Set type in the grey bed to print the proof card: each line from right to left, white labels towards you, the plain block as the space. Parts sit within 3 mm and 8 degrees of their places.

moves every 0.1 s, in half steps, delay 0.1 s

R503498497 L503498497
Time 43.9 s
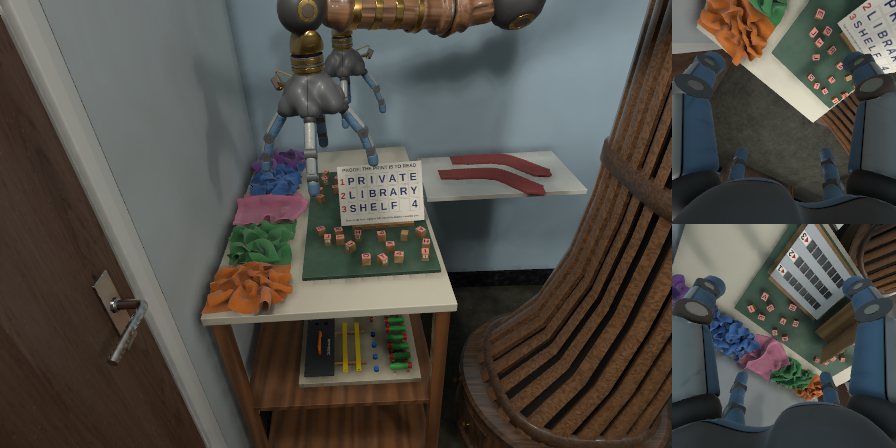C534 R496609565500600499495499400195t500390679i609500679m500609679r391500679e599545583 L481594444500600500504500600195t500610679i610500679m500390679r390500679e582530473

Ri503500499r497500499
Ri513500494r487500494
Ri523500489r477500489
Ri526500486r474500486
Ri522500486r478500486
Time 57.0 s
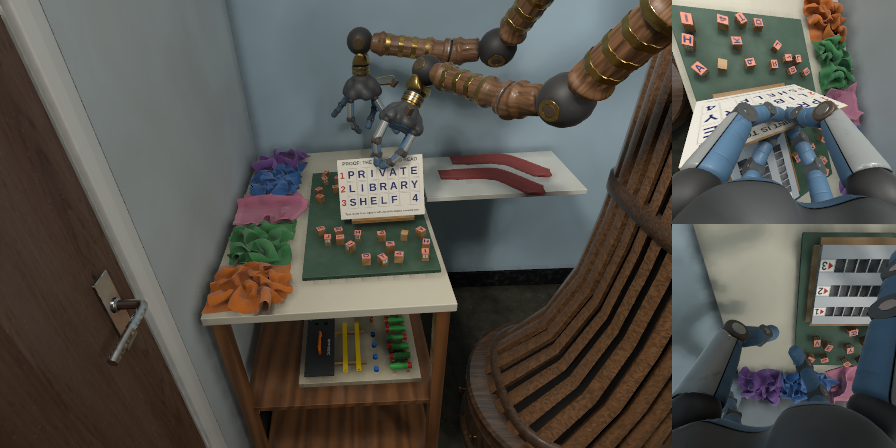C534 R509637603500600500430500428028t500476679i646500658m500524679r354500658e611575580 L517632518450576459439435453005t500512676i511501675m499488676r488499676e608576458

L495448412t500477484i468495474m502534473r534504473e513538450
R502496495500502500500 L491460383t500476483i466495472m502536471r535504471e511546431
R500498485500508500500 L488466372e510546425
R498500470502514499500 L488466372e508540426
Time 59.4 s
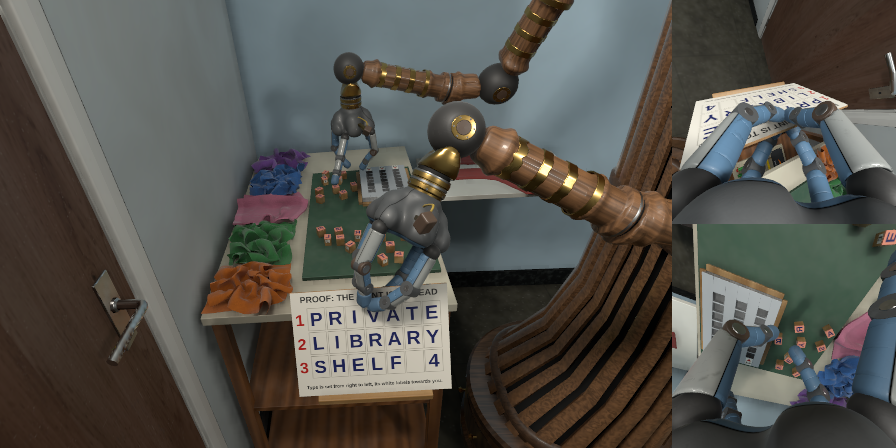C534 R499643540500600501409500541028t500476679i646500658m500524679r354500658e602591544 L502616363451577459439436453004t500512675i511501675m499488675r489499675e632600375

L502498479
hold
hold
hold
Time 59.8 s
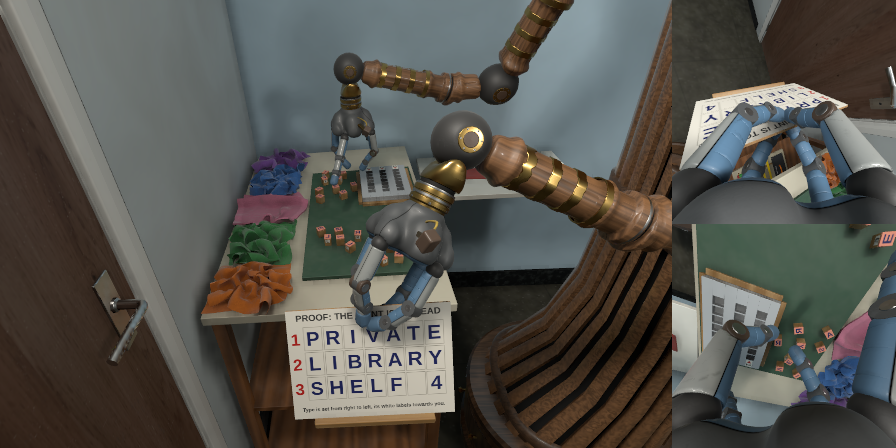C534 R499643539500600500409500542028t500476679i646500658m500524679r354500658e602591544 L502616356450576459439435453004t500512675i511501675m499488676r489499675e633600374

L502498499
R501500497500496500500
R504502489500482500500 Lt499477483i467491473r535506471
R508504479500462500500
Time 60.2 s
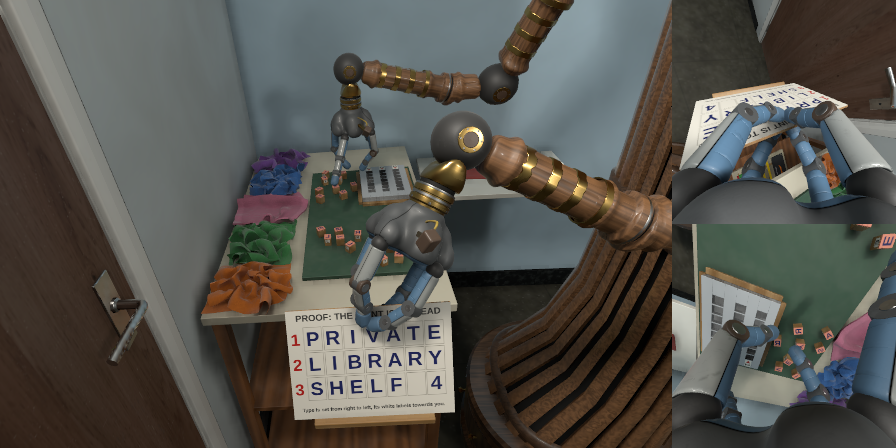C534 R499643539500600500407500536028t500476679i646500658m500524679r354500658e602591544 L502616356450576459440435454004t500512675i511501675m499488676r489499675e633600374

R512510464500434500500e505498511
R515514451500412500500e507498515 Lt499477483
R518514448500404500500e505498515 Lt499477483i467490473
R517514446500402500500e503494516 Lt499477483m505536471
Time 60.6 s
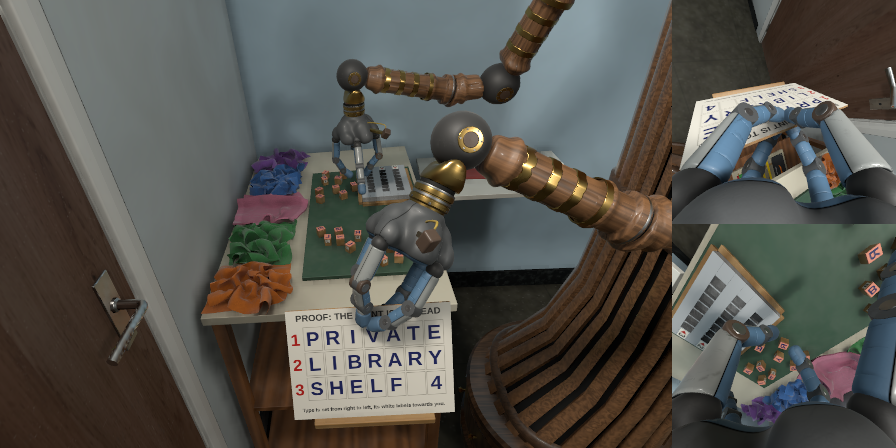C534 R502646529500600500403500476028t500476679i646500658m500524679r354500658e604591546 L502616356450576459440435454004t500512675i511501675m499488676r489499675e633600374

R515516447500402500500e498490521 Lt499477483
R517516446499402498500e494488525 Lt499477483
R517516446499402498500e489486529 Lt499477483
R517514446497402499500e483482534 Lt499477483
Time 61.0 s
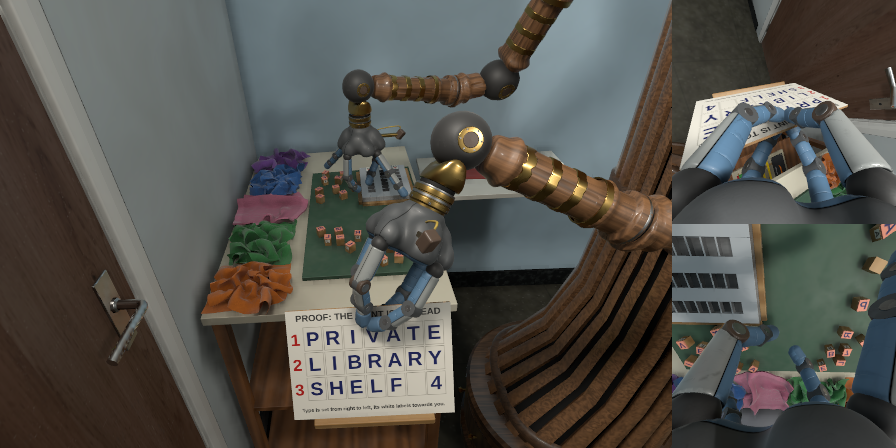C534 R505649518500600501438501421028t500476679i646500658m500524679r354500658e604590549 L502616356450576459440435454004t500512675i511501675m499488676r489499675e633600374

R515514447497402499500e479478536 Lt499477483
R516514449498402501500e473474537 Lt499477483
R517514446498402501500 Lt499477483
R517512446499402498500 Lt499477483
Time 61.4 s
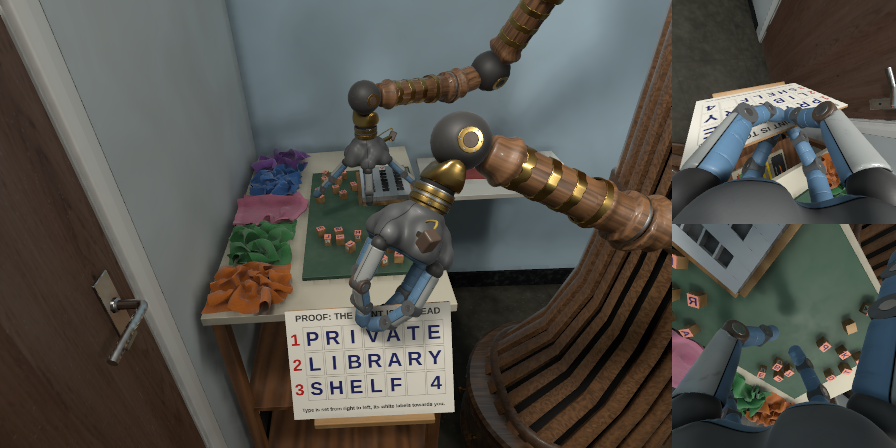C534 R508653506500600500510500400028t500476679i646500658m500524679r354500658e600585557 L501616356450576459440435454004t500512675i511501675m499488676r489499675e633600374

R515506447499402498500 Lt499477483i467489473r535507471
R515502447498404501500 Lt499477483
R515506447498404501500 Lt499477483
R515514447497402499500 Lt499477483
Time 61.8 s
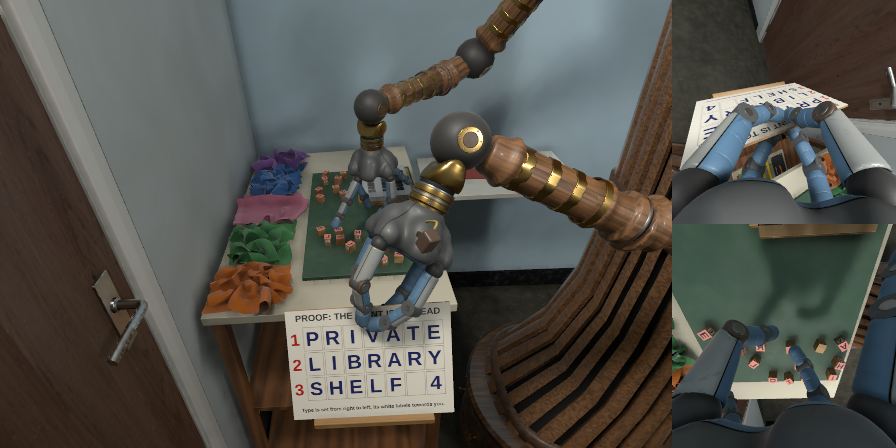C534 R511655494500600500575500434028t500476679i646500658m500524679r354500658e590578564 L501616356450576459440435454004t500512675i511500675m499488676r489499675e633600374

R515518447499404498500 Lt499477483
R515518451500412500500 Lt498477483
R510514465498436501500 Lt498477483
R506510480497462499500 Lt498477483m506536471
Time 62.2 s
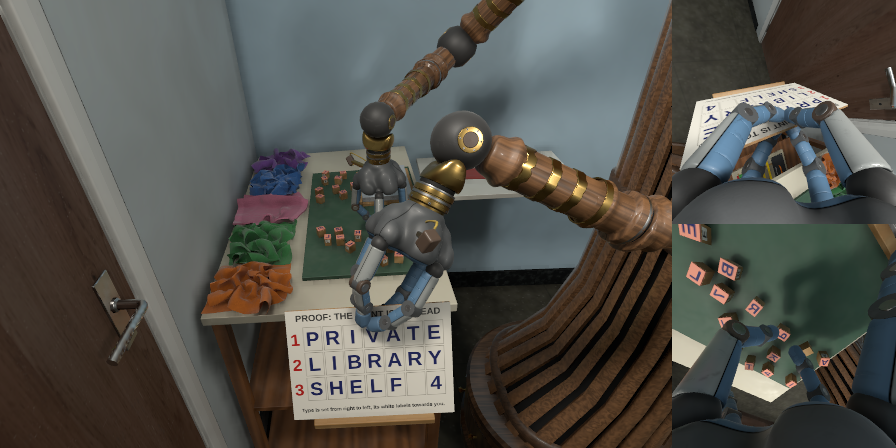C534 R514659484500600501600500498028t500476679i646500658m500524679r354500658e577569565 L501616356450576459440435454004t500512675i511500675m499488676r489499675e633600374

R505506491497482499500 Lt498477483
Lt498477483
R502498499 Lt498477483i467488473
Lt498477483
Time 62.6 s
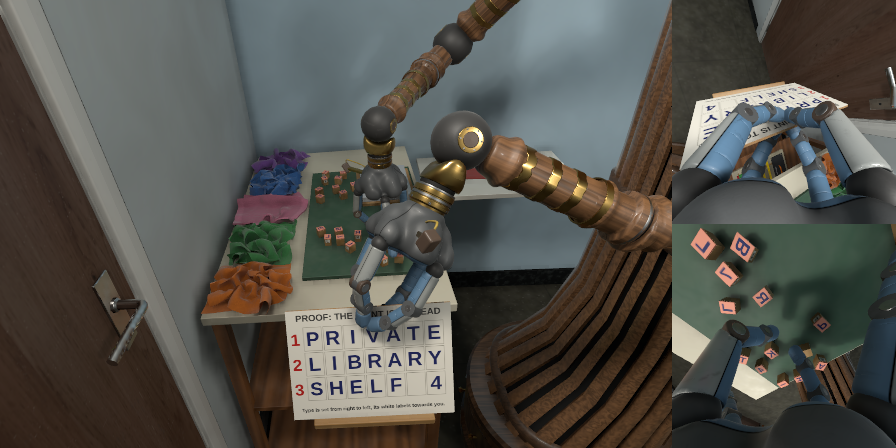C534 R515660482501600500599499510028t500476679i646500658m500524679r354500658e574567564 L502616356450576459440435454004t500512675i511500675m499488676r489499675e633600374

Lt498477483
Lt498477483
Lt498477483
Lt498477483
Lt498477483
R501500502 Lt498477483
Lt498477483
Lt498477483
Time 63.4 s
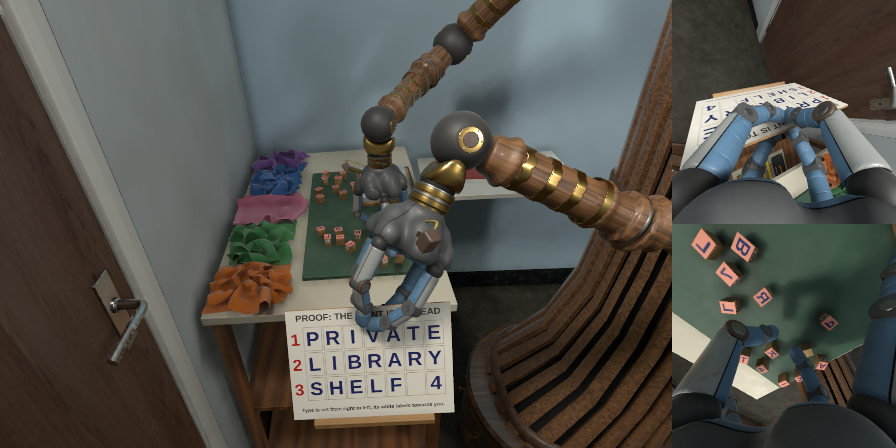C534 R515661482501600500600499510028t500476679i646500658m500524679r354500658e574567564 L502616356450576459440435453004t500512675i511500675m499488676r489499675e633600374

R503498501 Lt498477483
Lt498477483r535508471
R506490508501498502500 Lt498477482m507536470
R514478522501494502500 Lt498477482i467487473
R524480544500490500500 Lt498477483
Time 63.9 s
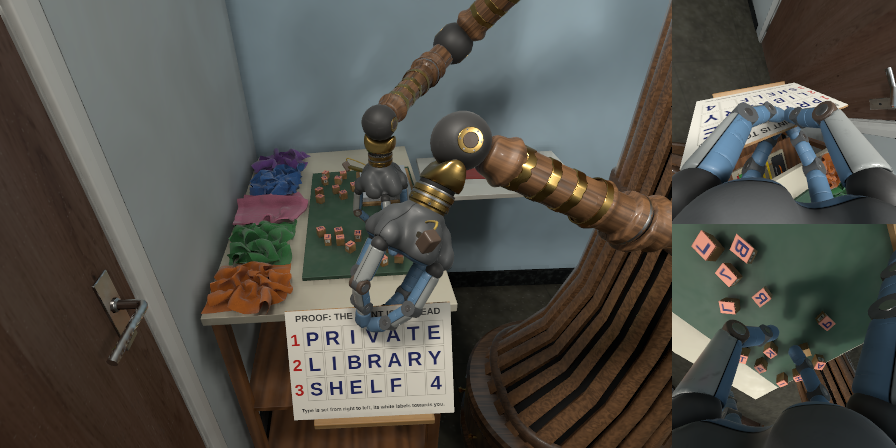C534 R515659483500600500599500511028t500476679i646500658m500524679r354500658e574567565 L501616356450576459440435453004t500512675i511500675m499488676r489499675e633600374

R534498566500486500500 Lt498477483m507536471
R533512564500486500500 Lt498477483
R524512544500490500500 Lt498477483
R514508522 Lt498477483
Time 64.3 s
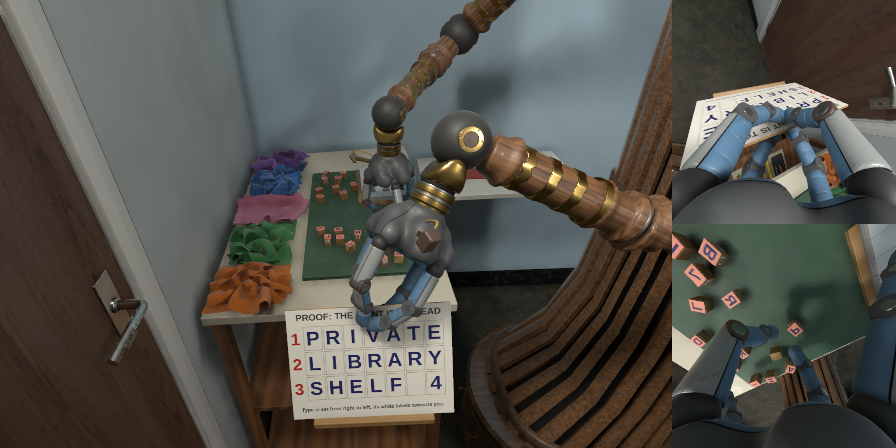C534 R522659495499600500598501520028t500476679i646500658m500524679r354500658e581563576 L502616356450576459440435454004t500512675i511500675m499488676r489499675e633600374

R506504508 Lt498477483
R503502503 Lt498477483
Lt498477483
Lt498477483
